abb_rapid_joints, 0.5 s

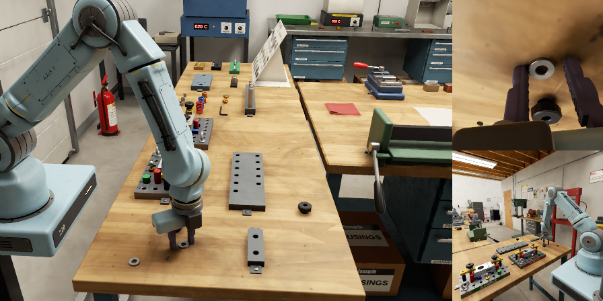R joints 5 40 -9 116 8 28 27, 505 -94 1, 0 0 -100, -86 -51 0, 33. Torso joints 569. Base. Camera 617 -812 600, -4 89 -45, 100 5 2
MoveAbsJ [4.7,40.3,-9.5,116.5,7.7,27.9,26.9], vmax, fine, tool0;
g_MoveTo 32.6;
Set_torso [568.7];
Set_base [0.0,0.0,0.0];

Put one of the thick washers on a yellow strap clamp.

MoveAbsJ [4.3,39.5,-9.8,116.6,7.3,28.7,27.0], vmax, fine, tool0;
g_MoveTo 19.8;
Set_base [0.0,-0.1,0.0];
